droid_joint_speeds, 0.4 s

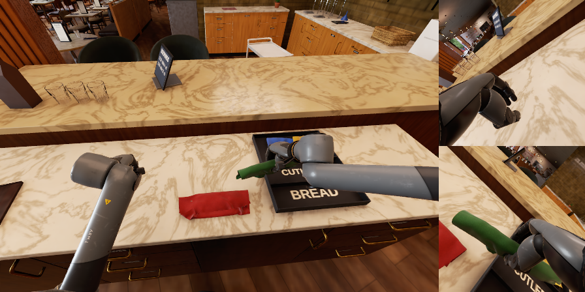R joints 74 76 -99 124 36 -39 71, 545 -149 134, 0 0 -100, 93 37 0, 11, tips 17 32 123, 25 60 125, 6 60 125, -14 68 121. L joints -12 18 -2 134 0 -86 29, 450 340 130, 3 2 -100, -93 -36 -3, 21, tips 17 -28 123, 25 -65 125, 6 -65 125, -14 -65 121. Torso joints 810. Base. Head 6 46. Camera 131 8 647, 69 7 -72, 10 -100 0

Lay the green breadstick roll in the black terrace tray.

[0.00, 0.00, 0.00, 0.00, 0.00, 0.00, 0.00, 1.00, 0.000, 0.000, 0.000, 0.000, 0.000, 0.000, 0.000, 0.000, 0.000, 0.000, 0.000, 0.000, 0.00, 0.00, 0.00, 0.00, 0.00, 0.00, 0.00, 0.78, 0.000, 0.000, 0.000, 0.000, 0.000, 0.000, 0.000, 0.000, 0.000, 0.000, 0.000, 0.000, 0.000, 0.000, 0.000, -0.106, 0.00, 0.00]
